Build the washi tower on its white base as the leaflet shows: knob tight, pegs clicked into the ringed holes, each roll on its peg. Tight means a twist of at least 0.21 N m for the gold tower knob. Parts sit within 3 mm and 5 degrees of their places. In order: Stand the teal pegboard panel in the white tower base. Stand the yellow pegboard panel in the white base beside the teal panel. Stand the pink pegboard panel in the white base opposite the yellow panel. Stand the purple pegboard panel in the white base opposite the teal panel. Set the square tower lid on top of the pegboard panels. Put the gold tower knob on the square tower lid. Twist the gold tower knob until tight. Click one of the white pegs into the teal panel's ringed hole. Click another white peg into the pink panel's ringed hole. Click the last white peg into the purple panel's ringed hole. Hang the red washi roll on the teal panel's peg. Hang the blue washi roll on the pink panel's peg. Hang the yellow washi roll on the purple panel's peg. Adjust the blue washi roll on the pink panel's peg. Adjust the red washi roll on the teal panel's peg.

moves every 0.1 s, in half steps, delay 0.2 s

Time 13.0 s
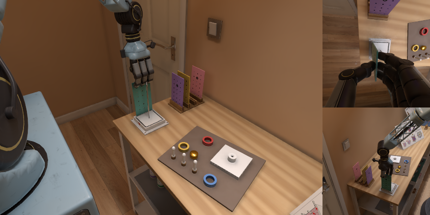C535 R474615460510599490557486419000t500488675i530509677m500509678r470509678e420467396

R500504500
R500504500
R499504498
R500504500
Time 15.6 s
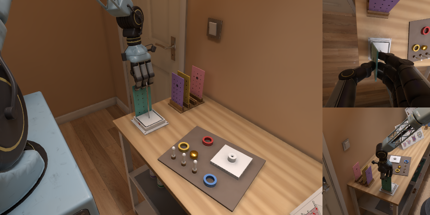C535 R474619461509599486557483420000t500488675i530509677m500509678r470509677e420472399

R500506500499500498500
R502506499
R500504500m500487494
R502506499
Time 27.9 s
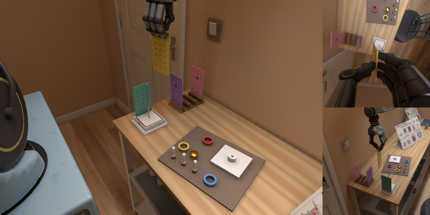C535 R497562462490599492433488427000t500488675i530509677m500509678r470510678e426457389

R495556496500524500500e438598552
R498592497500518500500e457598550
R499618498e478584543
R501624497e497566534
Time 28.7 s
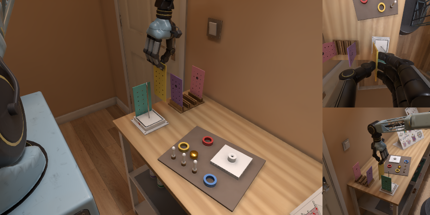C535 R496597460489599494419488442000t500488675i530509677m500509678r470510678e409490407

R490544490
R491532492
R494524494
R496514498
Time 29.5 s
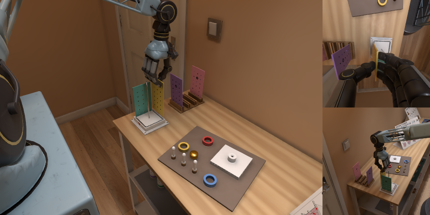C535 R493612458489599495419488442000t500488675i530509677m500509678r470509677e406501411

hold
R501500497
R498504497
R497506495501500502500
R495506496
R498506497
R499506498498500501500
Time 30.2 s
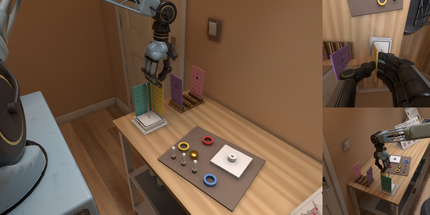C535 R492613458489599495420488442000t500488675i530509677m500509678r470509677e406501410

R499506498
R500506500
R499506498
R500504500
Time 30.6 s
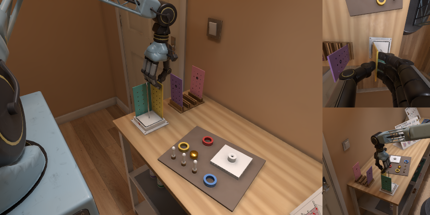C535 R492615457488599495420487442000t500488675i530509677m500509678r470509677e406501411

R500504500
R500504500
R501504497
R502504499
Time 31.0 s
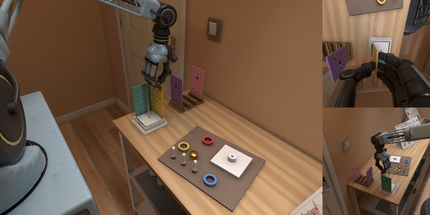C535 R492616457488599494420487442000t500488675i530509677m500509678r470509677e406502411

R500504500
R500504500
R500500500
hold
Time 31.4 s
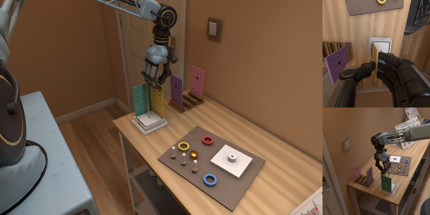C535 R492617457488599495420487442000t500488675i530509677m500509678r470509677e406502411

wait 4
R501498497
hold
R504498495
R505498493
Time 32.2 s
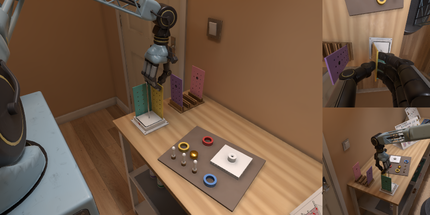C535 R492616457488599495420487442000t500488675i530509677m500509678r470509677e406502411

R505500493
R501504497
R499508503499500498500
R496508505496500498500
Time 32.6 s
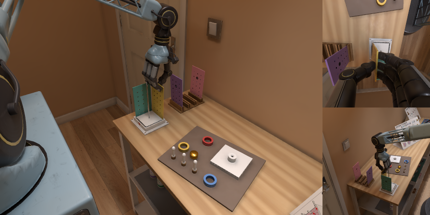C535 R493617456488599495420487442000t500488675i530510678m500509678r470509677e407501411

R496506505
R497506506494500501500
R499508505493500504500
R499510503494500506500
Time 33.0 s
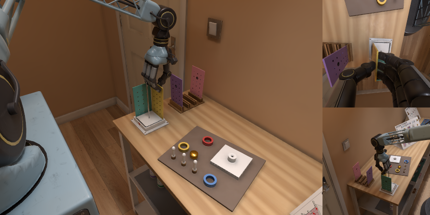C535 R492618457489599493420487442000t500488675i530510678m500509678r470509677e406503411

R502508499497500506500
R502506499
R500506500
R497506499
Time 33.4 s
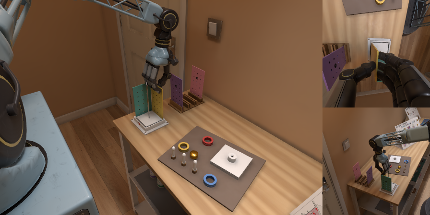C535 R492620458485598489420482442000t500488675i530510678m500509678r470509677e409505413

R499506498
hold
R502508499
R501510497
R500500500
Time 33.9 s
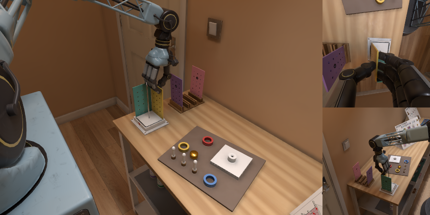C535 R492621458485598490420482442000t500488675i530510677m500509677r470509677e410505413

hold
hold
R501500497
hold
hold
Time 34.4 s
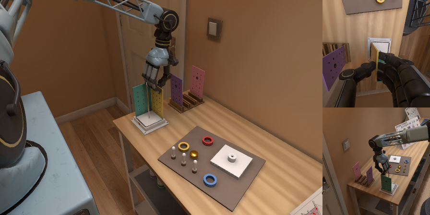C535 R492620458485598489420482442000t500488675i530510677m500509678r470509677e410505413

R499502498
R499504498
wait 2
R504504500498500504500t500511495i500494497m500493497r500494497
R504504500495500507500t500499500i500499500m500499500r500499500
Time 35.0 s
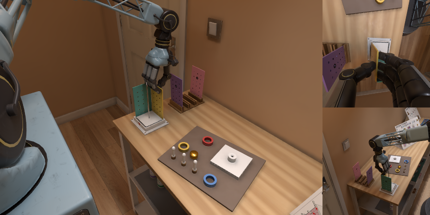C535 R492621458485598490420482442000t500488675i530510677m500509678r470509677e410505413

R505504501493500508500i500501500m500501500r500501500
R505502501495500507500t500499500
R503498501497500506500i500501500m500501500r500501500
R503492501t500499500i500501500m500501500r500501500
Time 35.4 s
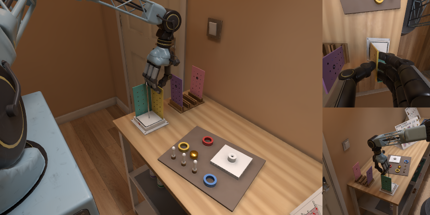C535 R492621458481597487421477443001t500486675i530510678m500510678r470510678e414506414

R502492499t500496500i500504500m500504500r500504500
Rt500495499i500505499m500505499r500504499
Rt500497499i500504499m500503499
Rt500498500i500502500m500502500r500502500
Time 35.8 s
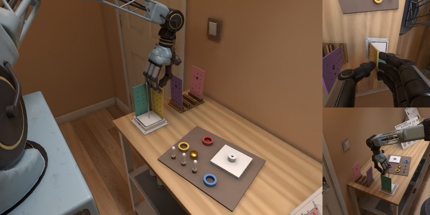C535 R492620458479597485422474443004t500485675i530513678m500513678r470513678e416506415

R500498500t500497501i500503501m500503501r500503501
R500486500r500503501
R503472501
R503454501e493480492
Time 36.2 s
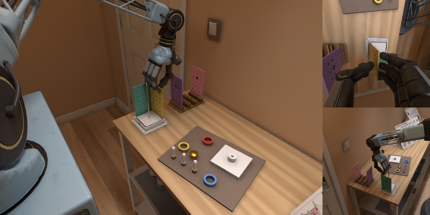C535 R493620458479597485422474443011t500482675i530517678m500516678r470516677e416506415

R503440501500498500500
R507422505500488500500
R516416512502476499500
R529440522502458499500e516482495
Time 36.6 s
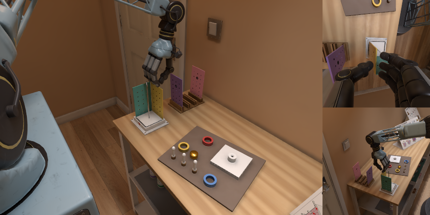C535 R493611459479597485422474443015t500480676i530518678m500518678r470518678e415501413

R537470532503442498500e525504507
R540494537503434498500e528512509
R540500537503434498500e527512507
R541500534505434497500e525512507
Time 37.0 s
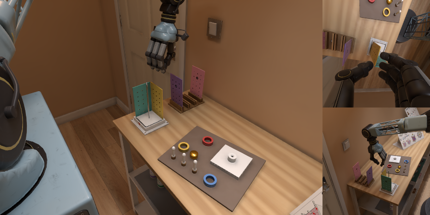C535 R498598463485597482441476422015t500480676i530518678m500518678r470518678e419496412

R541500534505434497500
R540500533505436497500
R540498533506436499500
R540498533505434501500
